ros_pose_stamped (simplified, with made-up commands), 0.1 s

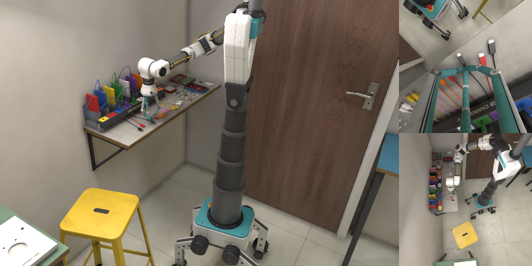R 481 -89 848, 0 0 -100, 97 24 0, 0, tips 0 -4 201, 8 5 201, -5 4 201. Base. Camera -278 1327 1737, 27 -81 -52, -94 -34 4
pose: {position: {x: 0.4812, y: -0.0892, z: 0.8479}, orientation: {x: 0.618, y: 0.786, z: -0.001, w: 0.001}}
gripper: {position: 0.0000}
thumb: {thumb_x: 0.0000, thumb_y: -0.0039, thumb_z: 0.2008}
index: {index_x: 0.0077, index_y: 0.0046, index_z: 0.2010}
middle: {middle_x: -0.0045, middle_y: 0.0038, middle_z: 0.2009}
base: {forward: 0.0000, left: 0.0000, turn_left: 0.000}

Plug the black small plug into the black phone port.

pose: {position: {x: 0.4831, y: -0.0982, z: 0.8498}, orientation: {x: 0.601, y: 0.799, z: -0.001, w: 0.001}}
thumb: {thumb_x: 0.0000, thumb_y: 0.0041, thumb_z: 0.1979}
index: {index_x: -0.0024, index_y: -0.0015, index_z: 0.1970}
middle: {middle_x: 0.0045, middle_y: -0.0022, middle_z: 0.1969}
base: {forward: 0.0000, left: 0.0001, turn_left: 0.000}
